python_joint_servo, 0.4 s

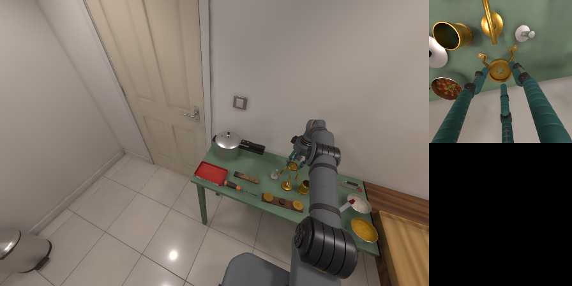R joints 0 0 80 30 -22 78 -52, 760 10 102, 8 0 -100, -51 86 -3, 58. Torso joints 899. Base. Camera 14 202 885, 64 29 -71, 41 -91 0
arm.servo_j([-0.007, -0.008, 1.391, 0.524, -0.380, 1.358, -0.901])
arm.gripper.move(0.058)
torso.move(0.899)
base.move(0.000, 0.000, 0.000)

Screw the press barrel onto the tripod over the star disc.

arm.servo_j([0.034, -0.042, 1.240, 0.768, -0.344, 1.251, -1.075])
arm.gripper.move(0.064)
